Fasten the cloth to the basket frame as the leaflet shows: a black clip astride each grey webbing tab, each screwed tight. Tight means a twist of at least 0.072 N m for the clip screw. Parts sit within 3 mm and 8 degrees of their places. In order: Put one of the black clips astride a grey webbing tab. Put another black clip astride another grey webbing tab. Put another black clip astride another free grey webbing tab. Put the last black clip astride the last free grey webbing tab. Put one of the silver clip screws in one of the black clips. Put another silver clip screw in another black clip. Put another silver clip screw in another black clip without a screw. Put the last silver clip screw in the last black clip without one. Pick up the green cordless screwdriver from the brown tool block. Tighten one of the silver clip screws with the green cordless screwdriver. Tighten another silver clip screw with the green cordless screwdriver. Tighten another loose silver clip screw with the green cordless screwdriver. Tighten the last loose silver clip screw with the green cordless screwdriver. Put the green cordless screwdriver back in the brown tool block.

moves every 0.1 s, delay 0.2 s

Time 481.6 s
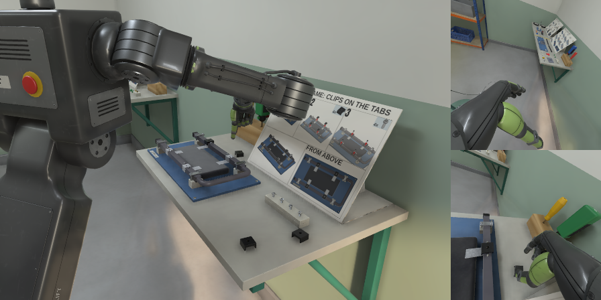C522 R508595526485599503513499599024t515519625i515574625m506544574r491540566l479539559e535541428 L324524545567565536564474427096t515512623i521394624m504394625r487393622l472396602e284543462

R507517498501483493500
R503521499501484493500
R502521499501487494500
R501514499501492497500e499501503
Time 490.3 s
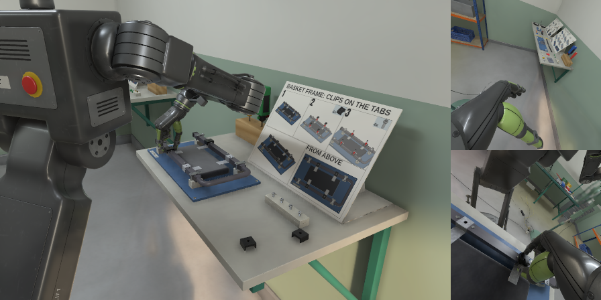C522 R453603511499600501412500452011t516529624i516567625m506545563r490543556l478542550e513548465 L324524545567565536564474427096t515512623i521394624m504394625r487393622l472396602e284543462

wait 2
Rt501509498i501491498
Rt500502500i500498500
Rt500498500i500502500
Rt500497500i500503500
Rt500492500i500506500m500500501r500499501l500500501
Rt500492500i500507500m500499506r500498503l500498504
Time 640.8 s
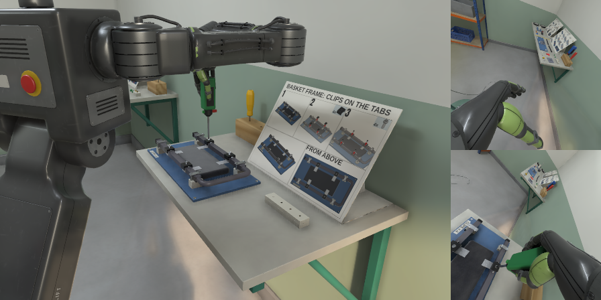C522 R483563529516599505461501592036t515520624i520570625m504571625r488571621l473567609e533515446 L323524545567565536564474427096t515512623i521394624m504394625r487393622l472396602e284543461

hold
hold
hold
hold
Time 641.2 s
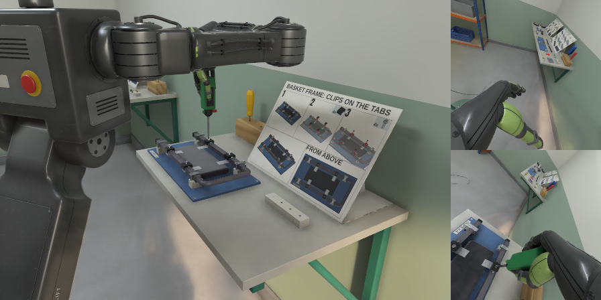C522 R483563529516599505461501592036t515520624i520570625m504571625r488571621l473567609e533515446 L323524545567565536564474427096t515512623i521394624m504394625r487393622l472396602e284543461

hold
hold
hold
Rt504532490i500481494r500495499
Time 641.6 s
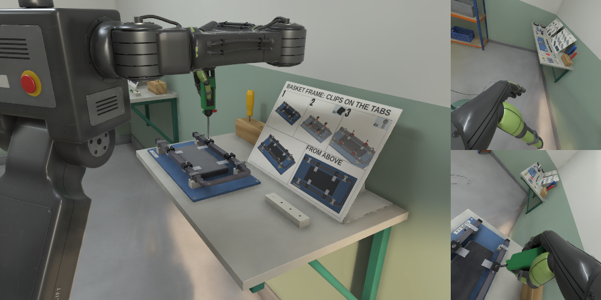C522 R483563529516599505461501592036t515520624i520570625m504571625r488571621l473567609e533515446 L323524545567565536564474427096t515512623i521394624m504394625r487393622l472396602e284543461

hold
hold
R502509498
hold
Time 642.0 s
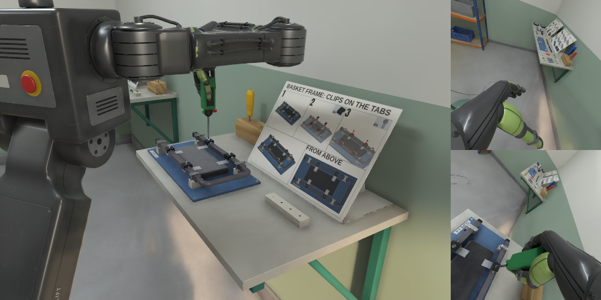C522 R483563529516599505461501592036t515519624i521570625m504571625r487571621l473567609e533515446 L323524545567565536564474427096t515512623i521394624m504394625r487393622l472396602e284543461

hold
hold
hold
hold
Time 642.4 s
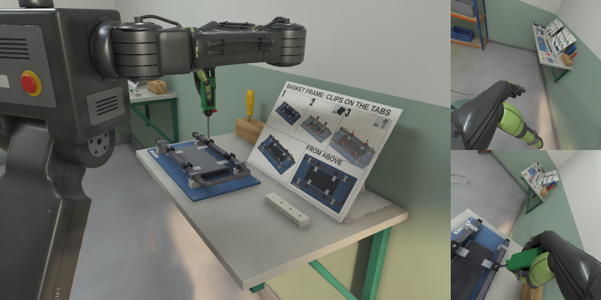C522 R483563529516599505461502592036t515519624i521570625m504571625r487570621l473567609e533515446 L323524545567565536564474427096t515512623i521394624m504394625r487393622l472396602e284543461

hold
hold
hold
hold
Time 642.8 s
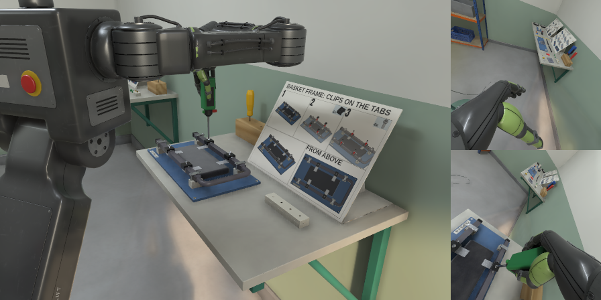C522 R483563529516599505461502592036t515519624i521570625m504571625r487570621l473567609e533515446 L323524545567565536564474427096t515512623i521394624m504394625r487393622l472396602e284543461

hold
hold
hold
hold
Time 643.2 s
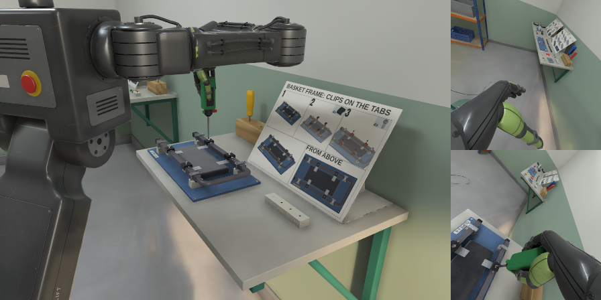C522 R483563529516599505461502592036t515519624i521570625m504571625r487570621l473567609e533515446 L323524545567565536564474427096t515512623i521394624m504394625r487393622l472396602e284543461

hold
hold
Rt502533491
hold
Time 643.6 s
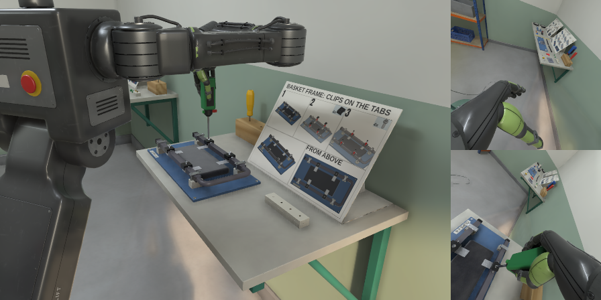C522 R483563529516599505461502592036t515519624i521570625m504571625r487570621l473567609e533515446 L323524545567565536564474427096t515512623i521394624m504394625r487393622l472396602e284543461

hold
hold
hold
hold
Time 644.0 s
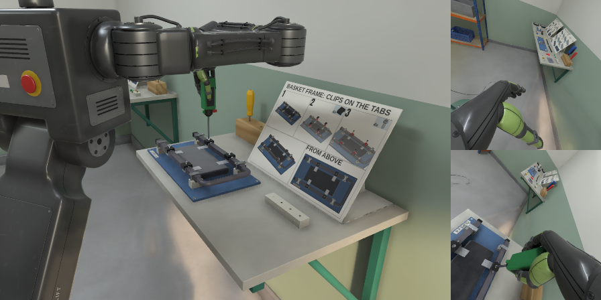C522 R483563529516599505461502592036t514519624i521570625m504570625r487570621l473567609e533515446 L323524545567565536564474427096t515512623i521394624m504394625r487393622l472396602e284543461

hold
hold
hold
hold
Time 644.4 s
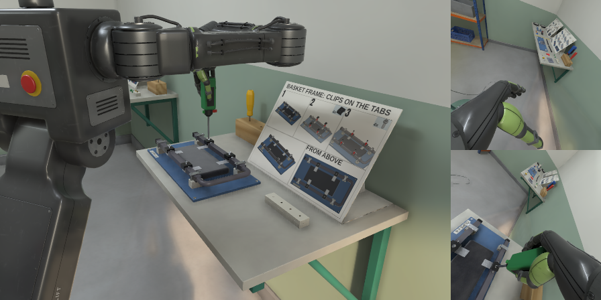C522 R483563529516599505461502592036t514519624i521570625m504570625r487570621l473567609e533515446 L323524545567565536564474427096t515512623i521394624m504394625r487393622l472396602e284543461

hold
hold
hold
hold
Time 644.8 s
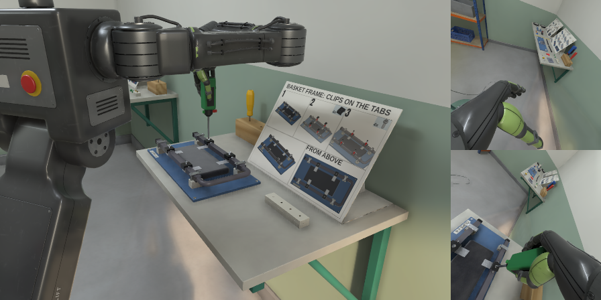C522 R483563529516599505461502592036t514519624i521570625m504570625r487570621l473567609e533515446 L323524545567565536564474427096t515512623i521394624m504394625r487393622l472396602e284543461

Rt504533490i499482495
hold
hold
hold
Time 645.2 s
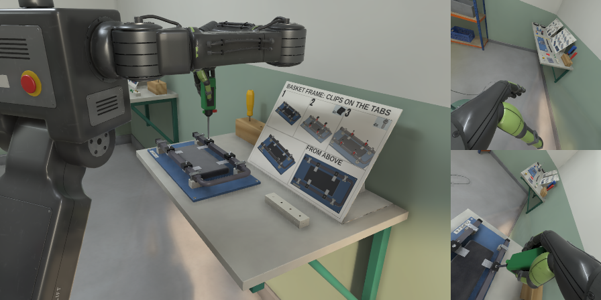C522 R483563529516599505461502592036t515519624i520570625m504570625r487570621l473567609e533515446 L323524545567565536564474427096t515512623i521394624m504394625r487393622l472396602e284543461

hold
hold
hold
hold
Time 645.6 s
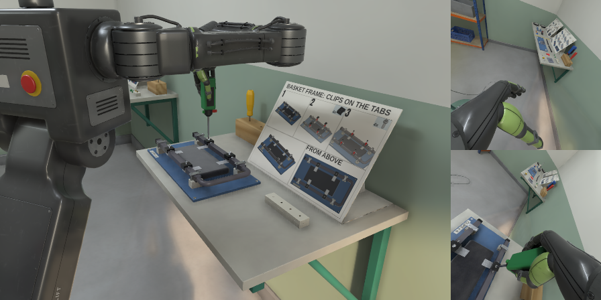C522 R483563529516599505461502592036t515519624i520570625m504571625r487570621l473567609e533515446 L323524545567565536564474427096t515512623i521394624m504394625r487393622l472396602e284543461

hold
hold
hold
hold
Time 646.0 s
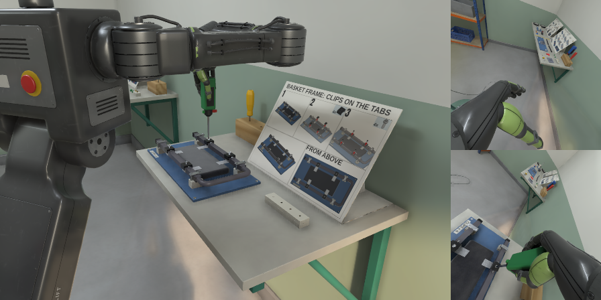C522 R483563529516599505461502592036t515519624i520570625m504571625r487570621l473567609e533515446 L323524545567565536564474427096t515512623i521394624m504394625r487393622l472396602e284543461

hold
hold
hold
hold
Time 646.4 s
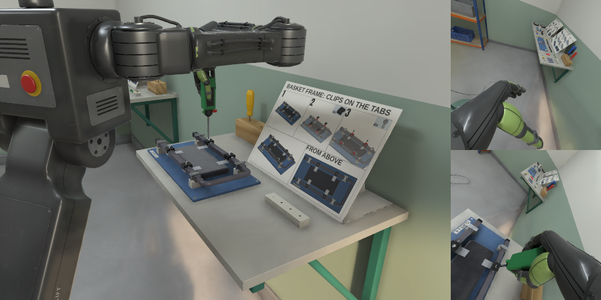C522 R483563529516599505461502592036t515519624i520570625m504571625r487570621l473567609e533515446 L323524545567565536564474427096t515512623i521394624m504394625r487393622l472396602e284543461

hold
hold
hold
hold
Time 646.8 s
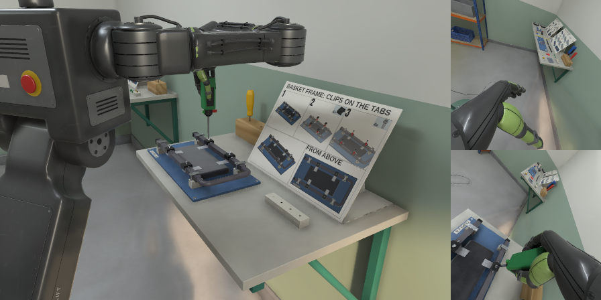C522 R483563529516599505461502592036t515519624i520570625m504571625r487570621l473567609e533515446 L323524545567565536564474427096t515512623i521394624m504394625r487393622l472396602e284543461

hold
hold
hold
hold
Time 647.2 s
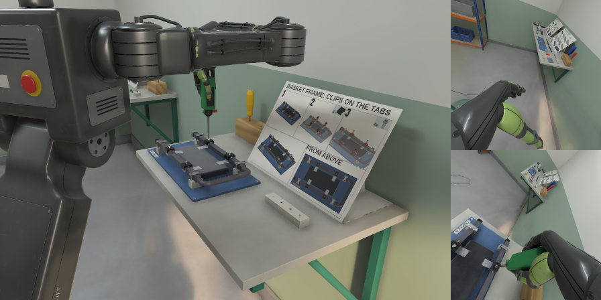C522 R483563529516599505461502592036t515519624i520570625m504571625r487570621l473567609e533515446 L323524545567565536564474427096t515512623i521394624m504394625r487393622l472396602e284543461

hold
hold
hold
hold
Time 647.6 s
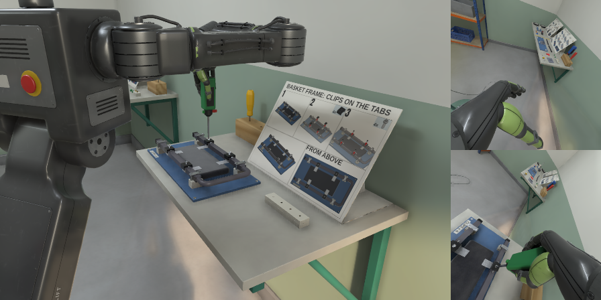C522 R483563529516599505461502592036t515519624i520570625m504571625r487570621l473567609e533515446 L323524545567565536564474427096t515512623i521394624m504394625r487393622l472396602e284543461

hold
hold
hold
hold
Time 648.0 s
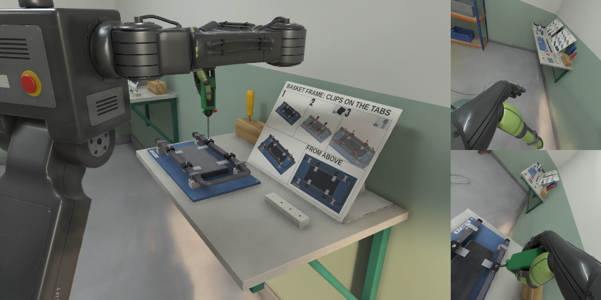C522 R483563529516599505461502592036t515519624i520570625m504571625r487570621l473567609e533515446 L323524545567565536564474427096t515512623i521394624m504394625r487393622l472396602e284543461

hold
hold
hold
Rt502533491
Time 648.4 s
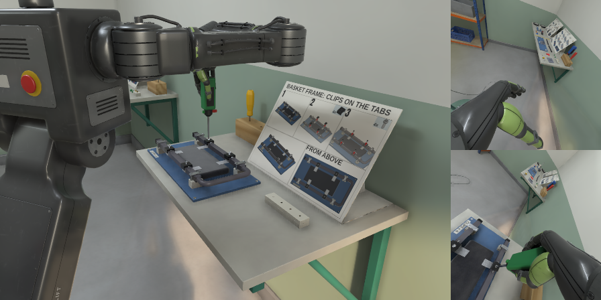C522 R483563529516599505461502592036t515519624i520570625m504571625r487570621l473567609e533515446 L323524545567565536564474427096t515512623i521394624m504394625r487393622l472396602e284543461

hold
hold
hold
hold
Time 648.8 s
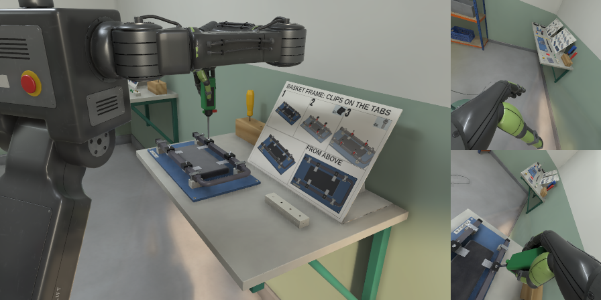C522 R483563529516599505461502592036t515519624i520570625m504571625r487570621l473567609e533515446 L323524545567565536564474427096t515512623i521394624m504394625r487393622l472396602e284543461

hold
hold
hold
hold
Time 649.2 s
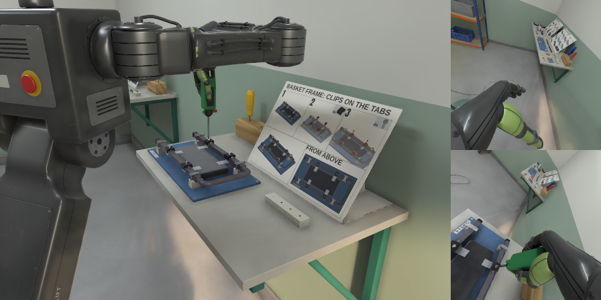C522 R483563529516599505461502592036t514519624i520570625m504571625r487570621l473567609e533515446 L323524545567565536564474427096t515512623i521394624m504394625r487393622l472396602e284543461

hold
hold
hold
hold
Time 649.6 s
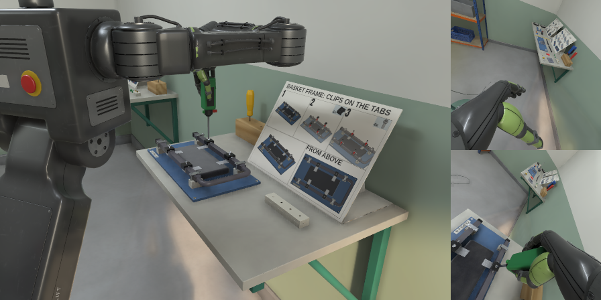C522 R483563529516599505461502592036t514519624i520570625m504571625r487570621l473567609e533515446 L323524545567565536564474427096t515512623i521394624m504394625r487393622l472396602e284543461

hold
hold
hold
hold
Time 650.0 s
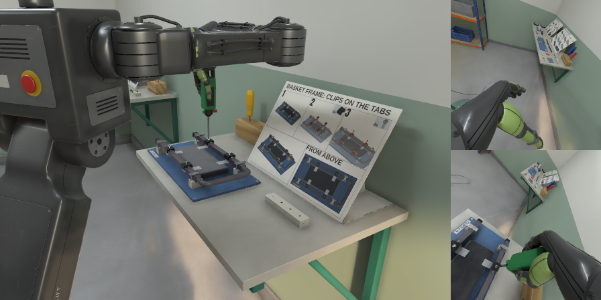C522 R483563529516599505461502592036t514519624i520570625m504571625r487570621l473567609e533515446 L323524545567565536564474427096t515512623i521394624m504394625r487393622l472396602e284543461

hold
hold
hold
hold
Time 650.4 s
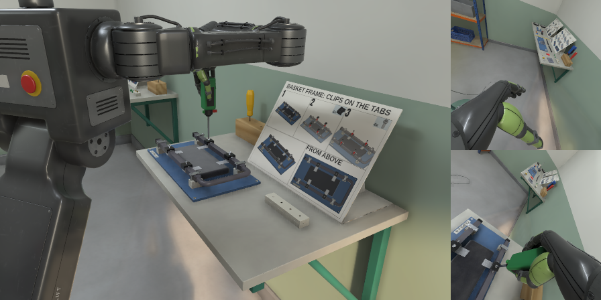C522 R483563529516599505461502592036t514519624i520570625m504571625r487570621l473567609e533515446 L323524545567565536564474427096t515512623i521394624m504394625r487393622l472396602e284543461

hold
hold
hold
hold
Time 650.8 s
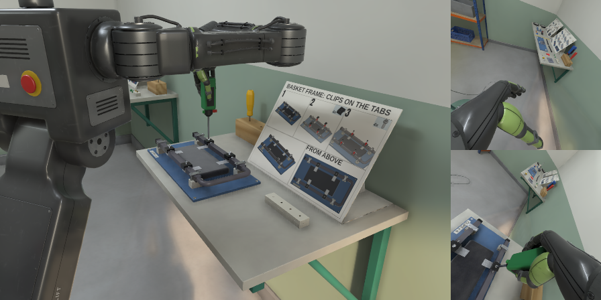C522 R483563529516599505461502592036t514519624i520570625m504571625r487570621l473567609e533515446 L323524545567565536564474427096t515512623i521394624m504394625r487393622l472396602e284543461

hold
hold
hold
hold
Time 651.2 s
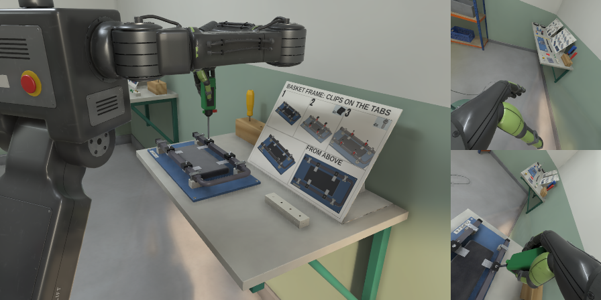C522 R483563529516599505461502592036t514519624i520570625m504571625r487570621l473567609e533515446 L323524545567565536564474427096t515512623i521394624m504394625r487393622l472396602e284543461

hold
hold
hold
hold
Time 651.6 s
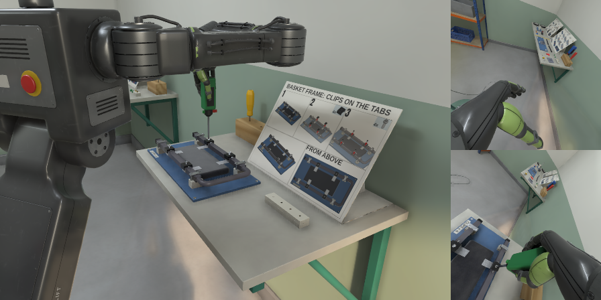C522 R483563529516599505461502592036t514519624i520570625m504571625r487570621l473567609e533515446 L323524545567565536564474427096t515512623i521394624m504394625r487393622l472396602e284543461

hold
hold
hold
hold
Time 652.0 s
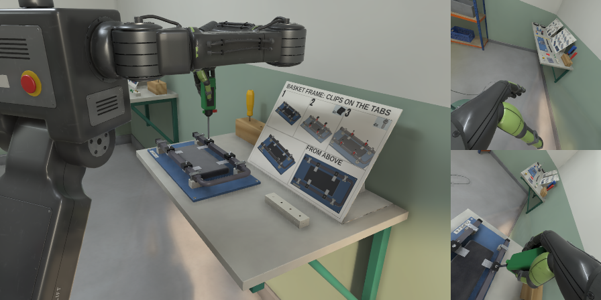C522 R483563529516599505461502592036t514519624i520570625m504571625r487570621l473567609e533515446 L323524545567565536564474427096t515512623i521394624m504394625r487393622l472396602e284543461

hold
hold
hold
hold
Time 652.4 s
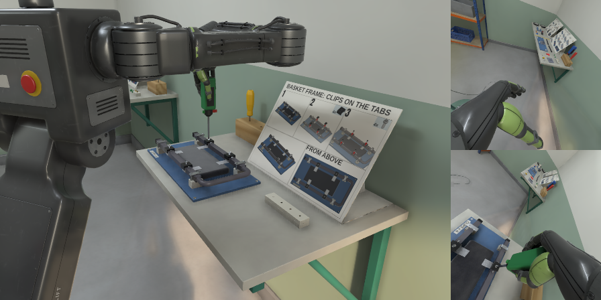C522 R483563529516599505461502592036t514519624i520570625m504571625r487570621l473567609e533515446 L323524545567565536564474427096t515512623i521394624m504394625r487393622l472396602e284543461

hold
Rt504533490i500482495m501491497
hold
hold
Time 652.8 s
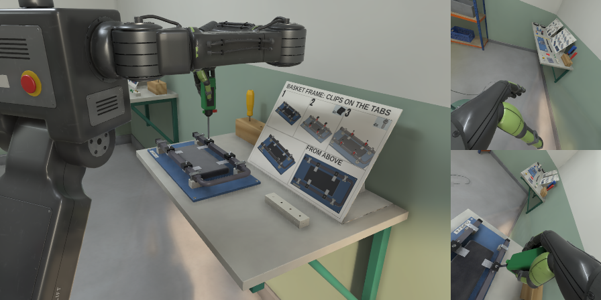C522 R483563529516599505461502592036t514519624i520570625m504571625r487570621l473567609e533515446 L323524545567565536564474427096t515512623i521394624m504394625r487393622l472396602e284543461

hold
hold
hold
hold
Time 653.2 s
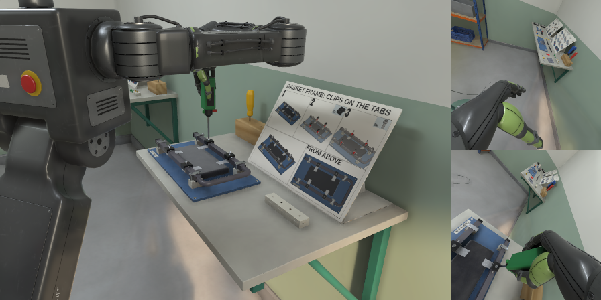C522 R483563529516599505461502592036t515519624i520570625m504570625r487570621l473567609e533515446 L323524545567565536564474427096t515512623i521394624m504394625r487393622l472396602e284543461

hold
hold
hold
hold
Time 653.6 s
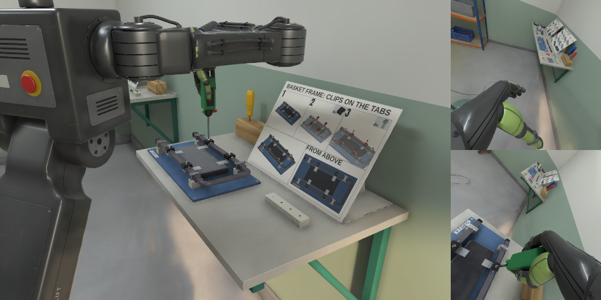C522 R483563529516599505461502592036t515519624i520570625m504570625r487570621l473567609e533515446 L323524545567565536564474427096t515512623i521394624m504394625r487393622l472396602e284543461

hold
hold
R502507498
R502505498
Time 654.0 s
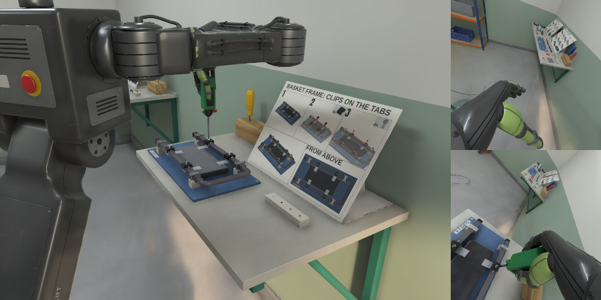C522 R483563529516599505461502592036t515519624i520570625m504570625r487570621l473567609e533515446 L323524545567565536564474427096t515512623i521394624m504394625r487393622l472396602e284543461

R502504498
R501502498
R501500498
R501498498
